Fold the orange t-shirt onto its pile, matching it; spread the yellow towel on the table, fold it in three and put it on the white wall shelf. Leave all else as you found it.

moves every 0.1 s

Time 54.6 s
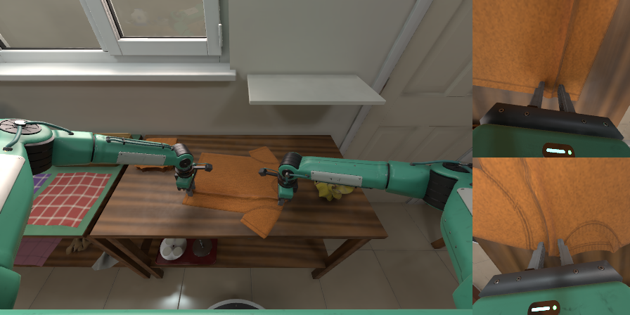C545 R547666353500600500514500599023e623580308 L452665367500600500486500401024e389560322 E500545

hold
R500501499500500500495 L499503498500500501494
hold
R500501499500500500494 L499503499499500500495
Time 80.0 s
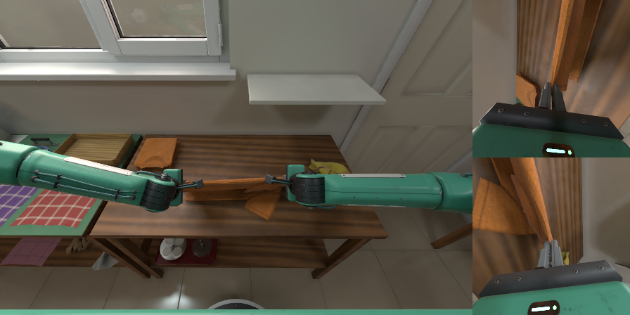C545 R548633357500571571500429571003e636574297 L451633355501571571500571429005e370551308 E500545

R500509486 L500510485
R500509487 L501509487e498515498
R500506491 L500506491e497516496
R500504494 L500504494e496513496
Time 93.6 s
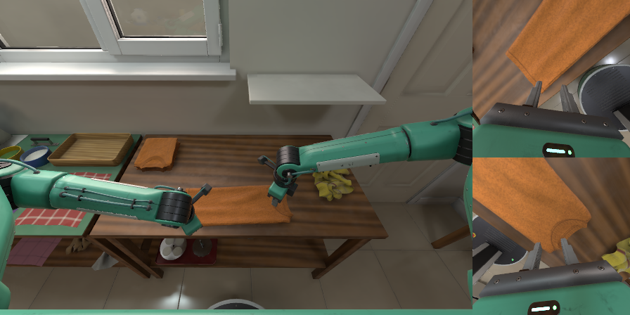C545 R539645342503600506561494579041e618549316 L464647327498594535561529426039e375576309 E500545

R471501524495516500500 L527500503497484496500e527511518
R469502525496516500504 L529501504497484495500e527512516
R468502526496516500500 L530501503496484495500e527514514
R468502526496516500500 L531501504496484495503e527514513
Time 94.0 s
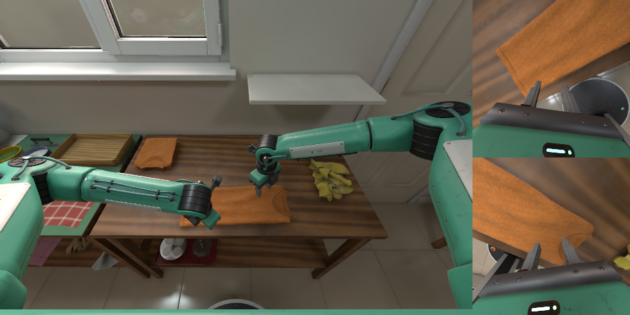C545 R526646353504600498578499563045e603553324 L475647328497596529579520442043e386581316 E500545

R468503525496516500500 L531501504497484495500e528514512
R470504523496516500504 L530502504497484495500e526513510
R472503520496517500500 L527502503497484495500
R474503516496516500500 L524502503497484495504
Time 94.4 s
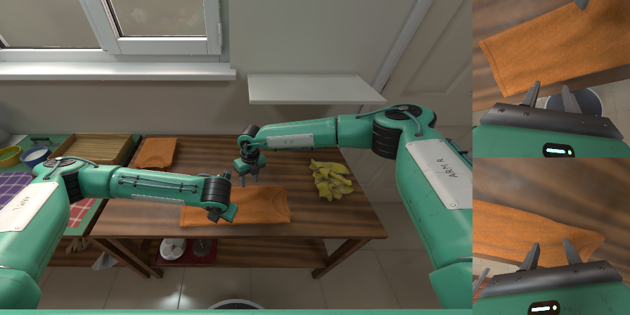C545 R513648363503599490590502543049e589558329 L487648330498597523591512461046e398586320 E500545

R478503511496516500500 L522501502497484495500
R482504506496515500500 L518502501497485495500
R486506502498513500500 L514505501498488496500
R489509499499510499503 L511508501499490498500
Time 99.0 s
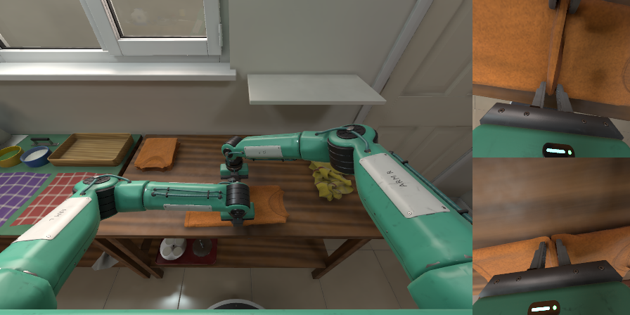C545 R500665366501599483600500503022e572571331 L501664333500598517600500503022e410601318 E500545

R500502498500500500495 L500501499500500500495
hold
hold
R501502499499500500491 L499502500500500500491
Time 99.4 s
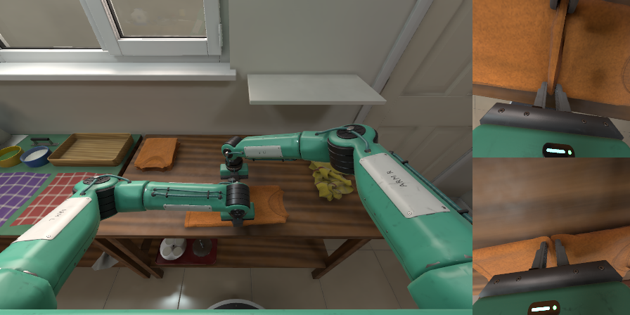C545 R500665366501599483600500503017e572571331 L501664333500598517600500503018e410601318 E500545

R501502499499500500491 L499501500500500500491
R500501499500500500495
R500502499500500500495
L500502499
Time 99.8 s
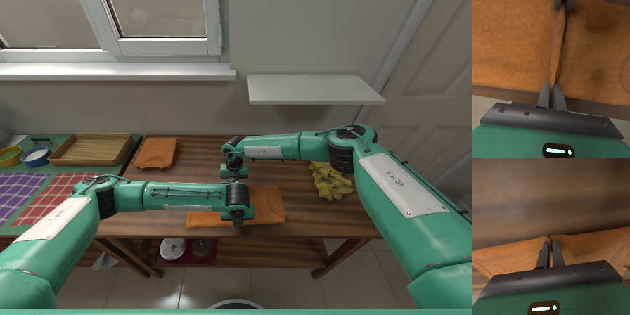C545 R500665366501598482600500503006e571571331 L501664333500599517600499503009e410601318 E500545

hold
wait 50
R501500499 L500499500
R501497499 L500497500
R500493499 L500493499
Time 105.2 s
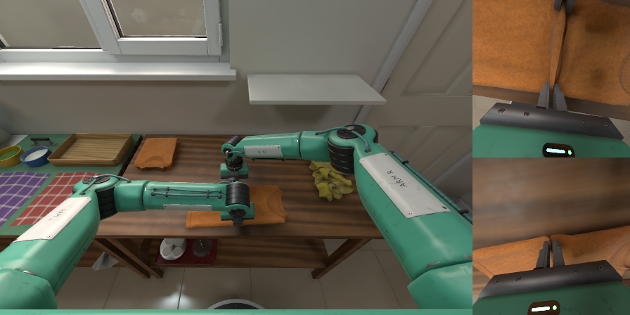C545 R500664366501598482600500503006e572571331 L501663332500599517600500503009e410601318 E500545

R500488498 L500488499
R500482498 L500483499
R500479499 L500480499
R501476500 L500477499e500486507
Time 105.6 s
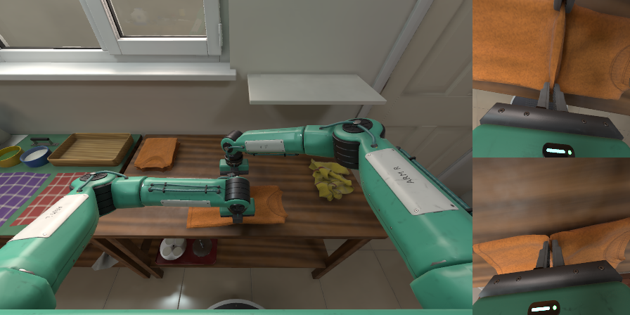C545 R500657366501598482600500503006e573567331 L501656332500598517600499503009e410599319 E500545

R501475499 L500475499e500486507
R500472499 L500472499
R500470499 L500470499
R500468499 L500469499
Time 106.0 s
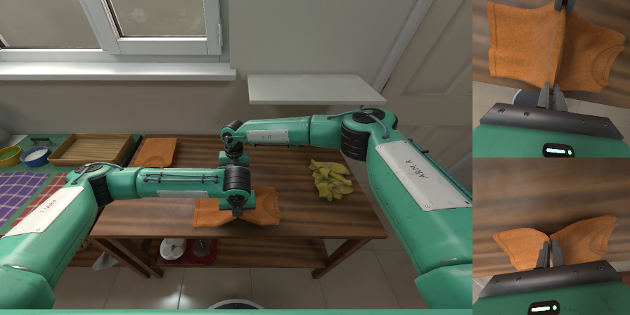C545 R500647366501598482600500503006e576561331 L501646332500598517600499503009e409593321 E500545

R500468499 L500468499
R500468499 L500468499500501501500
R500467499e502481500 L500467499e501492504
R500466499 L501467499e502483507
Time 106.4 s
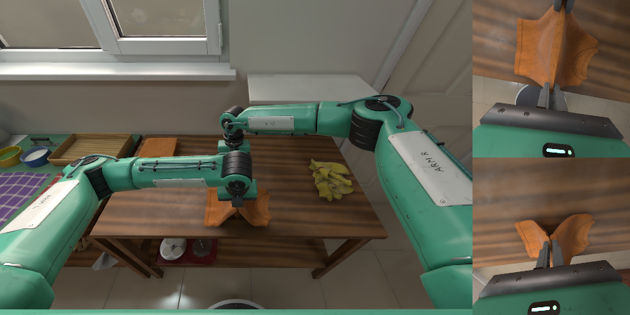C545 R500632366501598483600500503006e578553331 L500631332500598517600500502009e410588323 E500545

R500467499 L500468499e502478508
R500469499 L500468500
R501470499 L500470499
R500471499 L500472499e501476507
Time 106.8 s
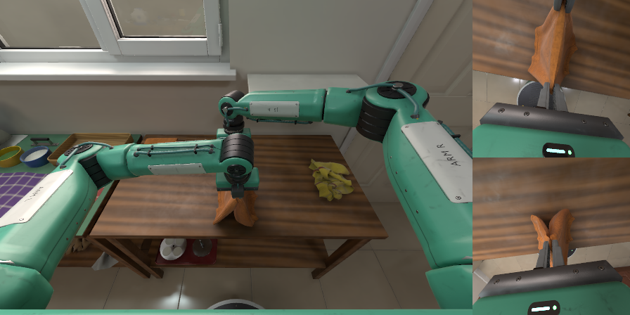C545 R500619366501598482600500503006e579546331 L501618332500598517600500502009e411581326 E500545

R500473499 L500473499e499470507
R500476499 L500476499e499475505
R501478499 L500478499e500484503
R501482499 L500483499e500484503
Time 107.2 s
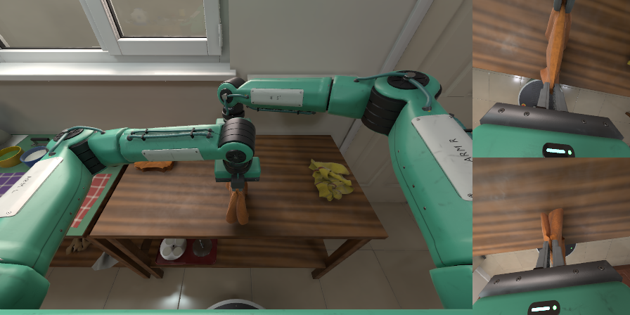C545 R500610366501598482600500503006e580541330 L501609332500598517600500502009e411570329 E500545

R500485499 L500486499e499484502
R500489499 L500489500e499483502
R500493499 L500493499e499487501
L500497499e499494500
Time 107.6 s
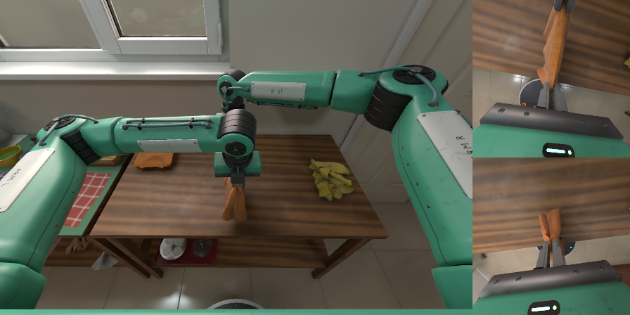C545 R500606366501598482600500503006e580538330 L501605332499598517600500502009e411563330 E500545

R500497499 Le499497500
hold
L500499499
hold
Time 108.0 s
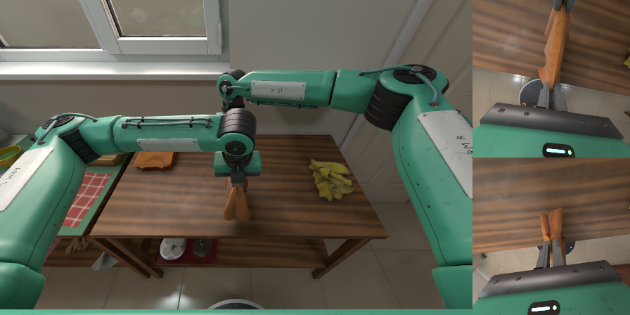C545 R500606366501598482600500503006e580538330 L501605332500598517600500502009e411562330 E500545

hold
hold
hold
hold
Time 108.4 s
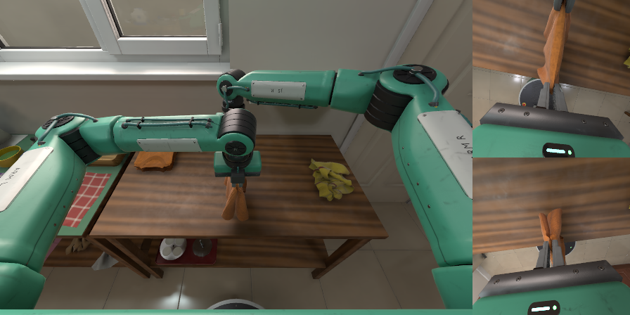C545 R500606366501598482600500503006e580538330 L501605332500598517600500502009e411562330 E500545

hold
hold
hold
R500499499500501500500
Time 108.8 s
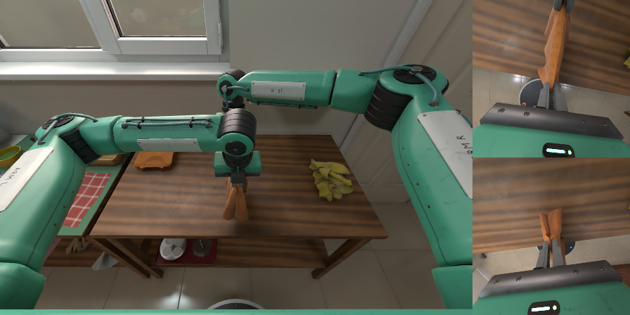C545 R500606366501598482600500503006e580538330 L501605332500598517600500502009e411562330 E500545

R502499499500503500500 L498499499500503500500
R503499499500506500500 L495499499500506500500
R504499498500509500500 L493499499500509500500
R504499498500510501500 L493499498500510500500
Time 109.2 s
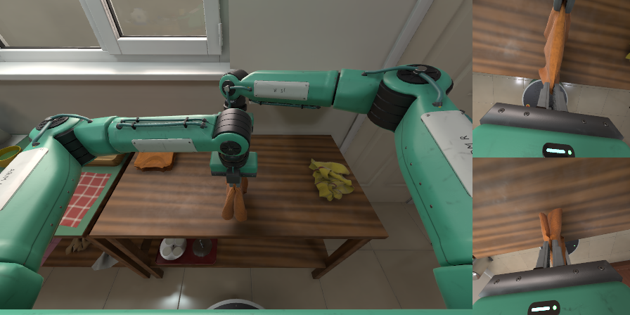C545 R501606366500598482600499495006e581538329 L499605332501598517600500495009e408562329 E500545

R505499498500511501500 L492499499500511500500
R506499498500512500500 L492499500500512500500
R506499497500513500500 L491499500500513500500
R506499496500514500500 L490499500500513500500
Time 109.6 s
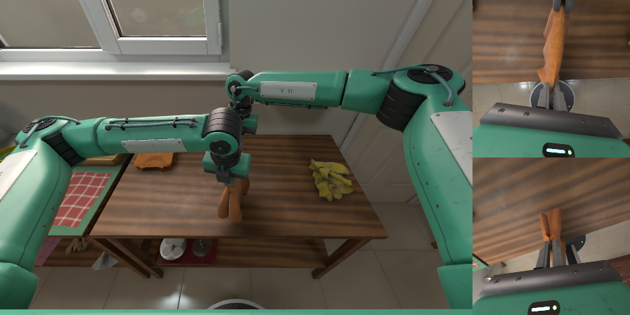C545 R503606365496598483597500476006e585537328 L495605332504599517597500475009e403562327 E500545

R506499496500515500500 L490499501500514500500
R506499496500515500500 L490499501500515499500
R506499495500516500500 L490499502500516499500
R506499494500516500500 L489499503500516500500
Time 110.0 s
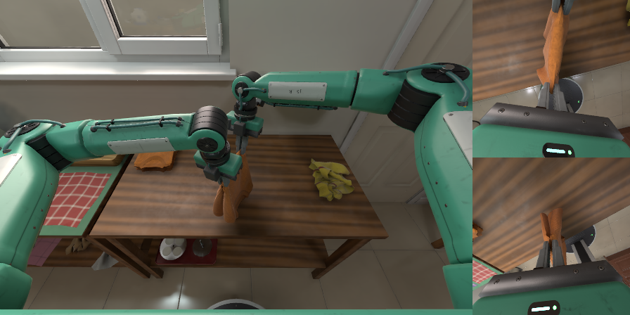C545 R506606364492598484589500454006e590536327 L491605334508598515589500455009e396563324 E500545

R506499493500516500500 L489499503500516500500
R506499493500517500500 L490499503500516500500
R507499493500517500500e510494496 L490500504501517500500e486498493
R506499492500517500500 L491500505501517500500
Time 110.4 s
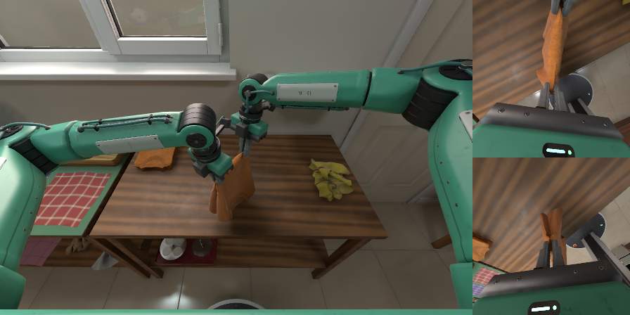C545 R508606361489598486578500437006e595534325 L487605335511598513578500437009e390563321 E500545

R505499491500517500500 L490499505500517500500
R504499491500517500500 L491499506500517500500
R504498491500517500500 L491499507500517500500
R504498491500517500500 L492499506500517500500
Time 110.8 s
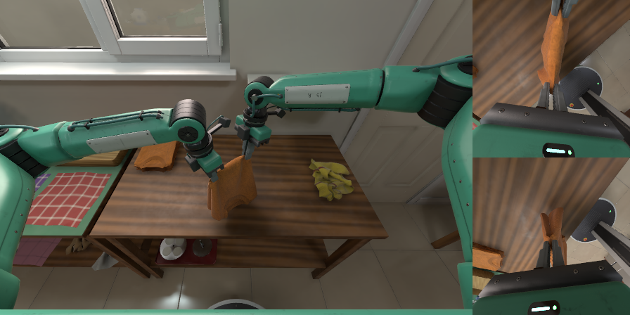C545 R510606358486599490557500418006e599532323 L482605339514599510557500418008e386563319 E500545

R503499490500516501500 L493499506500516500500
R503499490500516501500 L494499507500516500500
R503499491500516500500 L495499507500516499500
R502499491500515500500 L495499507501515499500
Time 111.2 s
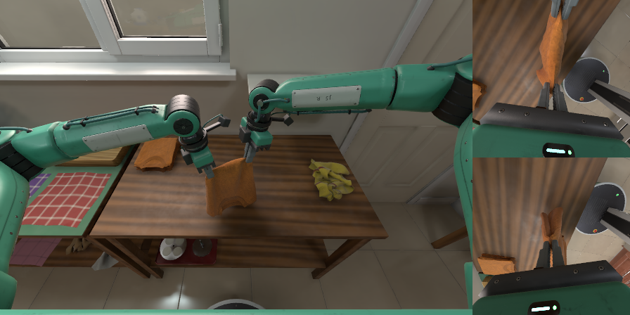C545 R511606354484598494537500407006e603530321 L480605342517598506537500407008e383563317 E500545

R500499490500515500500 L495499506501514500500
R500499490500514500500 L495499506500514500500
R500499491500513500500 L496499506500513500500
R501499492499512500500 L497499506500512500500
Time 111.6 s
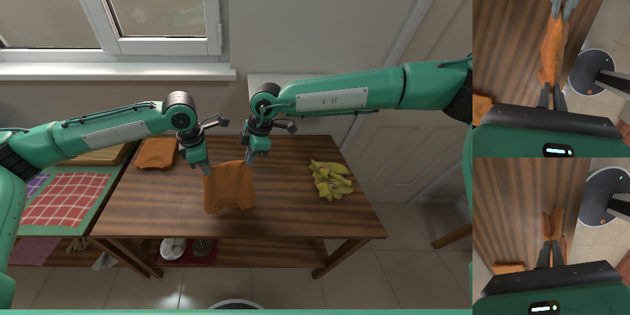C545 R511606351483599497518500402006e604527320 L478605345517598503518500402008e382564316 E500545

R500499492499512500500 L498499505500512500500e501497501
R499499492500511500500 L499499505500511500500
R499499493500509500500 L498499504501509500500
R499499494500508501500 L499499503501508500500
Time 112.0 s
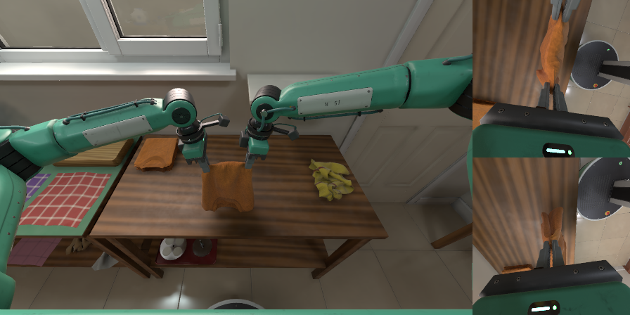C545 R511606348483598499503499400006e604525319 L477605347517598501503500400008e382563316 E500545

R500499496500505501500 L499499501500505500500
hold
hold
hold
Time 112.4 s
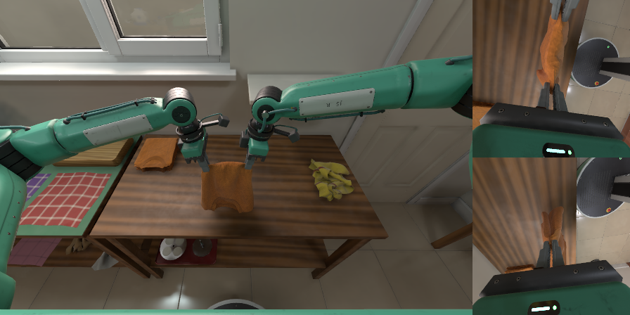C545 R511606348482598499500499400006e605525318 L477605347517598500500500400008e382563316 E500545

hold
B501503500
B502510500
B504521500
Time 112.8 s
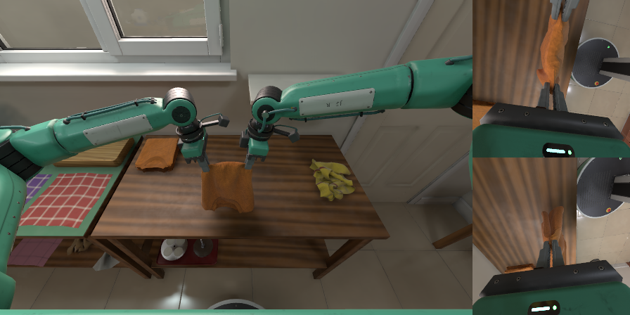C545 R510606348482598499500499400006e605525318 L476605348517599500500500400008e382563316 E500545

L498500500 B506532500
L496500500 B509541501
B510549501
B511556501
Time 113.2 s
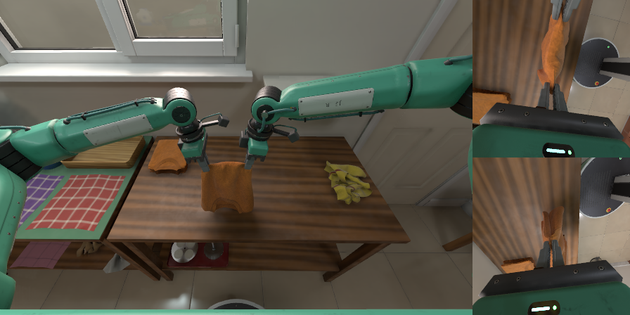C545 R510606348482598499500499400006e607525318 L477605348517598500500500400008e385563316 E500545

B513562501
B514566501
B514568501
B514570501
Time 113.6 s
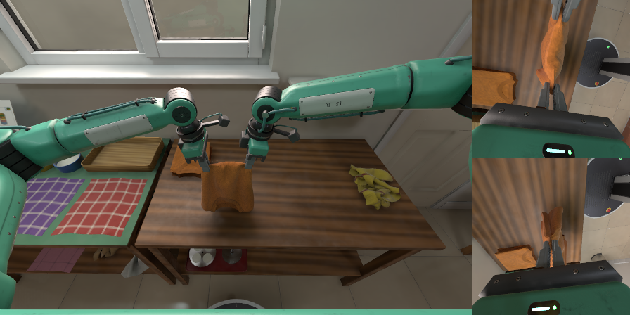C545 R511606348482598499500499400006e608525317 L477605348517598500500500400008e386563316 E500545

R499499498 B514568501
B513565501
B513561501
B511554501
